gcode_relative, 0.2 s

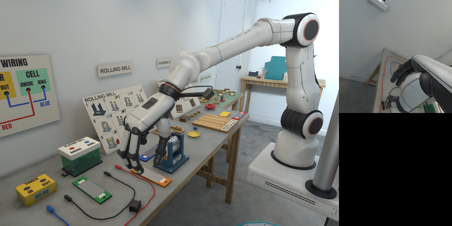R 315 606 207, 1 5 -100, 22 98 5, 39, tips 21 37 177, 34 96 178, 9 97 178, -14 57 94, -30 55 85. Base. Camera -59 928 527, 63 -70 -33, -74 -67 0

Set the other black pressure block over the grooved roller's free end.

G91 G1 X11.6 Y1.2 Z-17.7 A-0.2 B0.1 C-6.7 S38.7
